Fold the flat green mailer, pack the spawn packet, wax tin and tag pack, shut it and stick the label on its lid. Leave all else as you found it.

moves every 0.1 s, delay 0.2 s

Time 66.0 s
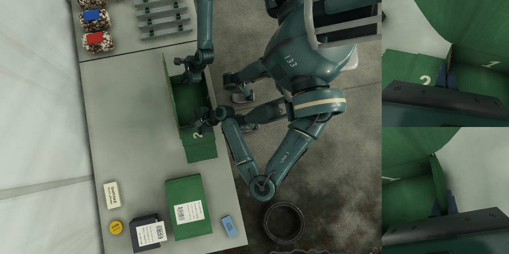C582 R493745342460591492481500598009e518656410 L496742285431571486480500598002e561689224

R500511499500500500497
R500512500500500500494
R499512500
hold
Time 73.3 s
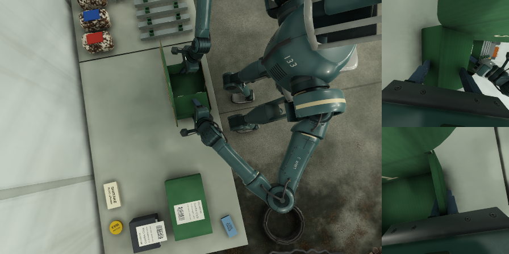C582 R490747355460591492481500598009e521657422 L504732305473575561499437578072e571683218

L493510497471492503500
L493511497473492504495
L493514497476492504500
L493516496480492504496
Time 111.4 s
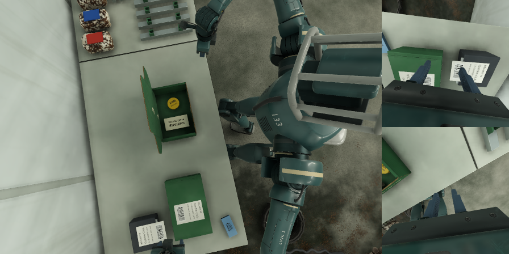C582 R515717364500600500511500599030e566653418 L484720170500600500400500492069e558674163

B485461546
B486463545
B487466541
B488469538
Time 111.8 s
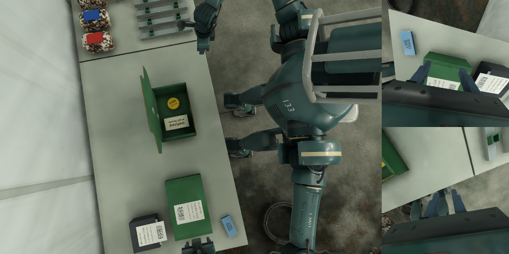C582 R514717366500600500499500600030e557653427 L506720170500600500402500480069e584674174

B489472533
B491476529
B492481523
B494486518
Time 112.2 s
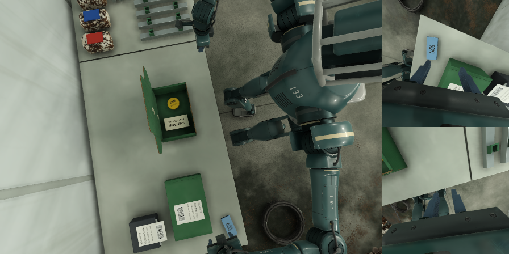C582 R512717369500600500488500599030e548653434 L528720173500600500405500469069e604674185

B496491512
B498495506
hold
hold
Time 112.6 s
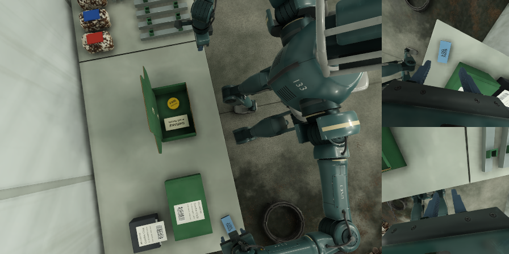C582 R511717370500600500481500598030e544653437 L540720176500600500407500463069e613674192

hold
hold
hold
L501516500500500500497
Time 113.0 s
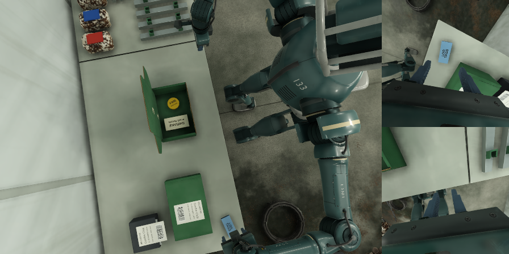C582 R511717370500600500481500598030e544653437 L540720176500600500407500463069e613674192

L501533499500499500500
L502542498500499500497
L502542499500499500500
L502541499500499500497
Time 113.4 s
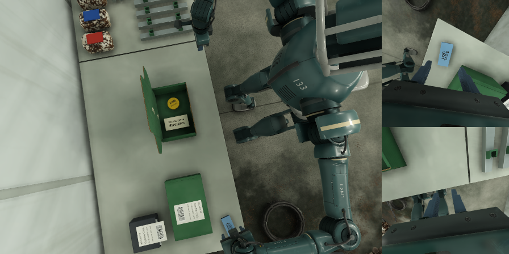C582 R511717370500600500481500598030e544653438 L540729176500600500408500462064e614675192

L501539499
L501531499500499500497
L500521500
L500510500500500501497
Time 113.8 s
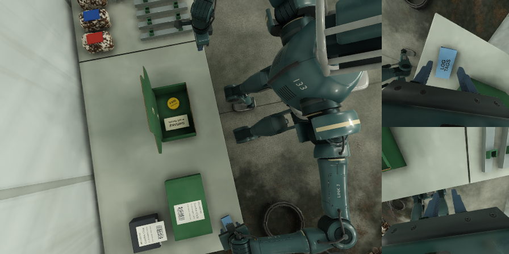C582 R511717370500600500481500598030e544653438 L541746176500600500408500461058e614678192

hold
L500500500500500500497
hold
L500500501500500500497
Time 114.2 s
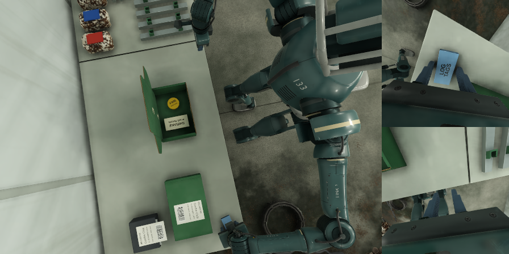C582 R511717371500600500481500598030e544653438 L541749176500600500408500461052e613679192

hold
L500500500500500500497
hold
L500500500500500500497
